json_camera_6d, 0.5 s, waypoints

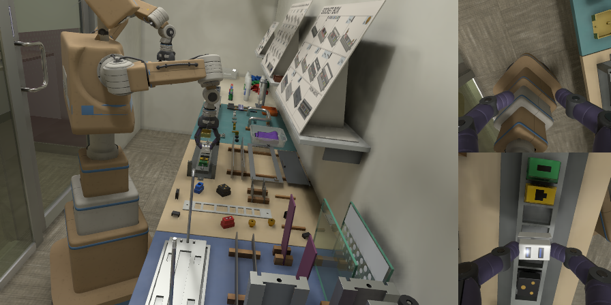R -104 -29 1406, -12 91 40, -99 -9 -11, 28, tips 0 -23 145, 0 22 146. L -325 -366 1583, -12 91 40, 96 21 -20, 45, tips 0 31 146, 0 -31 146. Base. Camera 627, 12 -91 -40
{"right": {"position": [-0.104, -0.029, 1.406], "rotation": [0.062, 0.410, -0.910, -0.991, -0.086, -0.106], "gripper": 0.028, "thumb": [0.000, -0.023, 0.145], "index": [0.000, 0.022, 0.146]}, "left": {"position": [-0.325, -0.366, 1.583], "rotation": [0.272, -0.360, 0.892, 0.955, 0.213, -0.205], "gripper": 0.045, "thumb": [0.000, 0.031, 0.146], "index": [0.000, -0.031, 0.146]}, "base": [0.000, 0.000, 0.000]}

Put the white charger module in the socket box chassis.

{"right": {"position": [-0.106, -0.016, 1.411], "rotation": [-0.016, 0.400, -0.916, -0.993, -0.116, -0.034], "gripper": 0.014, "thumb": [0.000, -0.008, 0.140], "index": [0.000, -0.001, 0.138]}, "left": {"position": [-0.325, -0.367, 1.583], "rotation": [0.272, -0.362, 0.892, 0.955, 0.213, -0.205], "gripper": 0.045, "thumb": [0.000, 0.031, 0.146], "index": [0.000, -0.031, 0.147]}, "base": [0.000, 0.000, 0.000]}
